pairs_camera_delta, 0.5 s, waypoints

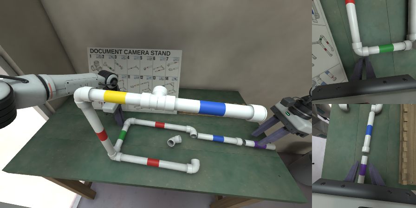R 447 150 536, -30 71 64, 15 -62 77, 40. L -185 93 651, 0 72 69, -17 68 -71, 12. Base. Head -10 44. Camera 535, 0 -72 -69

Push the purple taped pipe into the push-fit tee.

R: position x=+55 y=+8 z=-11 rotation rx=+8.0 ry=-13.4 rz=+17.8 | L: position x=+0 y=+0 z=+0 | base forward=+0 left=+0 turn_left=+0.0
